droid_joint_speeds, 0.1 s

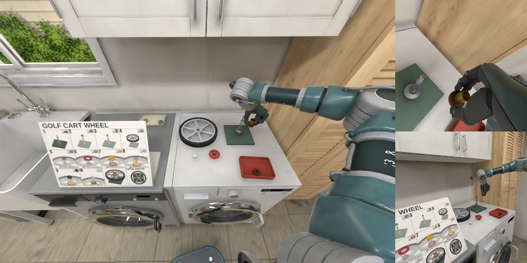R joints 112 60 -120 98 -113 100 -55, 527 -409 1027, 1 -4 -100, 0 -100 4, 28, tips 15 22 125, 24 66 125, 6 65 126, -10 41 57, -22 41 51. Torso joints 728. Base. Camera 132 -27 1452, 68 -19 -71, -27 -96 0

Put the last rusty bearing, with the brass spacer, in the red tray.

[-0.25, 0.25, 0.07, 0.37, 0.48, 0.49, 1.50, 0.87, 0.000, 0.000, 0.000, 0.000, 0.000, 0.000, 0.000, 0.000, 0.000, -0.001, 0.016, -0.005, 0.000, 0.000, 0.000, 0.000, 0.000, 0.000, 0.00]
